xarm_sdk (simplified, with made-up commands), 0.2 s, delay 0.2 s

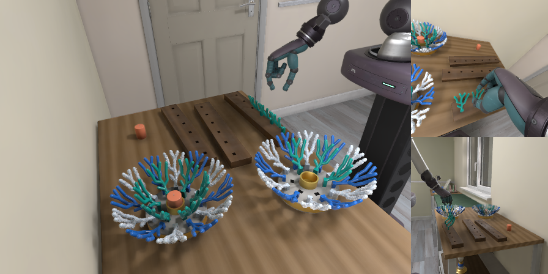R 375 -81 180, 16 21 -96, 81 -59 0, 11, tips 15 28 124, 15 65 125, 7 44 74, -10 40 66, -21 39 60. Base. Camera 810 531 508, -25 -78 -57, -94 34 -6
arm.set_servo_cartesian([375.4, -81.0, 179.8, -180.0, -15.4, 53.8])
arm.set_gripper_position(100)
arm.move_thumb(15.4, 28.1, 124.0)
arm.move_index(15.2, 65.0, 125.0)
arm.move_middle(6.6, 43.9, 73.7)
arm.move_ring(-10.1, 40.2, 66.0)
arm.move_little(-21.3, 38.8, 59.8)
base.move(0.0, 0.0, 0.0)

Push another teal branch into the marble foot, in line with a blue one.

arm.set_servo_cartesian([358.3, -143.3, 130.4, -180.2, -13.9, 19.3])
arm.set_gripper_position(99)
arm.move_thumb(16.0, 28.9, 124.3)
arm.move_index(15.1, 64.8, 124.9)
arm.move_middle(6.6, 44.0, 73.9)
arm.move_ring(-10.2, 40.1, 65.5)
arm.move_little(-21.0, 38.8, 59.8)
base.move(-0.2, 0.0, 0.0)
